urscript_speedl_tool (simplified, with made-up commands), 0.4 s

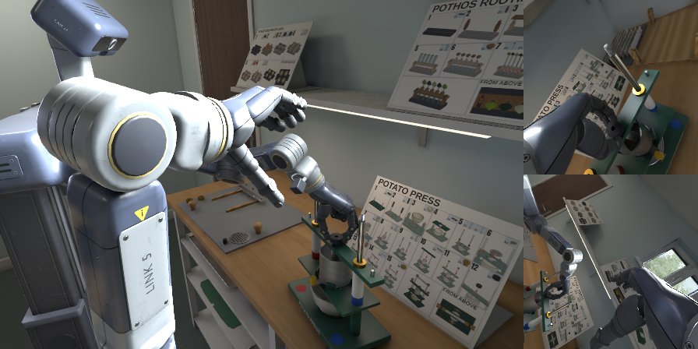R 15 135 401, 57 71 41, 13 -58 80, 96, tips 15 -12 123, 21 106 124, 4 106 125, -13 107 122, -28 104 102. L 157 438 684, 0 100 1, -99 -1 17, 23, tips 16 -27 124, 24 -66 125, 6 -65 125, -10 -41 57, -22 -41 51. Base. Camera 675, -2 37 93, 100 6 0

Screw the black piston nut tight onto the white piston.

right: speedl(in_tool([0.000, -0.001, 0.000, 0.00, 0.00, 0.00]), a=5)
right: rq_move(0)
right: set_thumb([0.000, 0.000, 0.000])
right: set_index([0.000, 0.000, 0.000])
right: set_middle([0.000, 0.000, 0.000])
right: set_ring([0.000, 0.000, 0.000])
right: set_little([0.000, 0.000, 0.000])
left: speedl(in_tool([-0.001, 0.000, -0.002, 0.00, -0.01, 0.79]), a=5)
left: rq_move(232)
left: set_thumb([0.002, -0.011, -0.004])
left: set_index([0.000, 0.004, -0.002])
left: set_middle([-0.002, 0.006, -0.003])
left: set_ring([-0.002, -0.003, -0.002])
left: set_little([0.000, 0.000, 0.000])
set_base([0.000, 0.000, 0.000])
